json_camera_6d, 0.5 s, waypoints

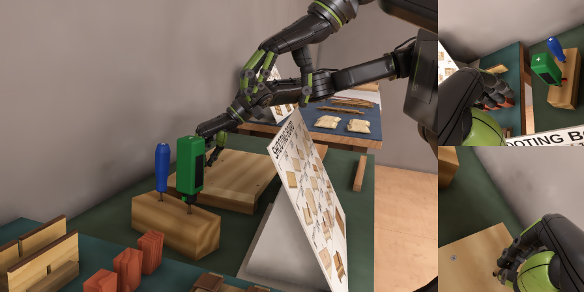R -35 41 1047, -19 94 28, -97 -13 -22, 0, tips 15 37 124, 24 50 125, 6 52 126, -10 40 63, -22 39 58. L 97 -81 655, -7 96 26, 100 7 3, 73, tips 15 -3 124, 21 -91 125, 4 -91 125, -12 -91 122, -27 -89 109. Base. Camera 408, 7 -96 -26
{"right": {"position": [-0.035, 0.041, 1.047], "rotation": [0.175, 0.309, -0.935, -0.966, -0.132, -0.225], "gripper": 0.000, "thumb": [0.015, 0.037, 0.124], "index": [0.024, 0.050, 0.125], "middle": [0.006, 0.052, 0.126], "ring": [-0.010, 0.040, 0.063], "little": [-0.022, 0.039, 0.058]}, "left": {"position": [0.097, -0.081, 0.655], "rotation": [-0.009, -0.266, 0.964, 0.997, 0.065, 0.028], "gripper": 0.073, "thumb": [0.015, -0.003, 0.124], "index": [0.021, -0.091, 0.125], "middle": [0.004, -0.091, 0.125], "ring": [-0.012, -0.091, 0.122], "little": [-0.027, -0.089, 0.109]}, "base": [0.000, 0.000, 0.000]}

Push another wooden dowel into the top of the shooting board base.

{"right": {"position": [-0.038, 0.050, 1.053], "rotation": [0.174, 0.316, -0.933, -0.967, -0.124, -0.223], "gripper": 0.000, "thumb": [0.015, 0.041, 0.124], "index": [0.023, 0.048, 0.125], "middle": [0.006, 0.050, 0.125], "ring": [-0.010, 0.040, 0.063], "little": [-0.021, 0.039, 0.058]}, "left": {"position": [0.097, -0.081, 0.656], "rotation": [-0.009, -0.265, 0.964, 0.997, 0.065, 0.027], "gripper": 0.073, "thumb": [0.015, -0.003, 0.124], "index": [0.022, -0.091, 0.125], "middle": [0.004, -0.091, 0.125], "ring": [-0.012, -0.092, 0.122], "little": [-0.028, -0.093, 0.108]}, "base": [0.000, 0.000, 0.000]}
